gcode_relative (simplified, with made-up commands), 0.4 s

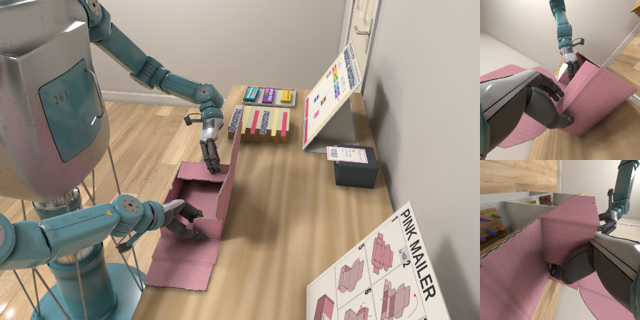R 453 -97 821, 77 6 -64, -6 100 2, 11, tips 16 32 123, 21 70 129, 4 45 124. L 447 102 875, 31 -38 -87, -4 91 -41, 44, tips 15 -17 124, 21 -77 126, 4 -76 125. Base. Camera 647 -760 1489, -12 82 -56, 99 15 1

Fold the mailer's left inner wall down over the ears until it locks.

T1 G91 G1 X0.0 Y0.0 Z0.0 A0.0 B0.0 C0.0 S0.0
T2 G91 G1 X0.7 Y-4.3 Z-16.1 A16.0 B-1.9 C0.6 S29.7
T2 M100 (thumb) 0.5 -6.3 -0.9
T2 M100 (index) 0.0 5.5 -1.2
T2 M100 (middle) 0.0 1.8 0.1
